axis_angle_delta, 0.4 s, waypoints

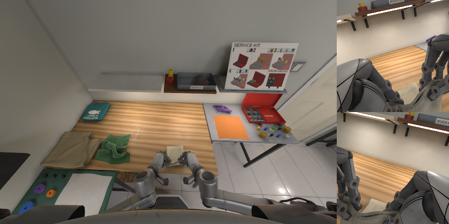R 372 -79 115, 20 40 -89, 98 -3 21, 0, tips 17 40 135, 26 54 136, 8 55 137, -11 47 128. L 368 -1 116, 18 -42 -89, -98 4 -21, 1, tips 16 -36 135, 26 -51 135, 8 -55 137, -11 -51 131. Base. Head 0 48. Camera 131 -1 837, 67 0 -74, 0 -100 0

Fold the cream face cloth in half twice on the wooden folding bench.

right position: 1.4 0.0 1.2; rotation: 0.02 1.00 0.00 7.1; thumb: 0.7 4.6 -2.5; index: -0.9 -2.6 -1.4; middle: -0.3 -1.6 -0.9; ring: 0.0 -0.1 0.0
left position: 1.5 0.0 1.1; rotation: 0.10 0.99 0.04 7.1; gripper: 0.0; thumb: 0.7 -4.8 -2.5; index: -0.9 2.3 -1.3; middle: -0.3 1.7 -0.9; ring: 0.0 -0.1 0.0
base: 0.0 0.0 0.0
